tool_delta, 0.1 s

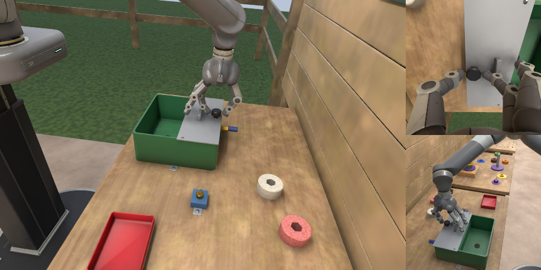R 74 412 740, 0 100 0, -99 0 16, 39, tips 0 -32 176, 30 97 175, 0 30 179, -30 97 175. Base. Camera 565, 4 58 82, 100 -6 0

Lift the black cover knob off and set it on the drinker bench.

R501500500500500501506t500497500i500520487m500503500r500523486 B500500500
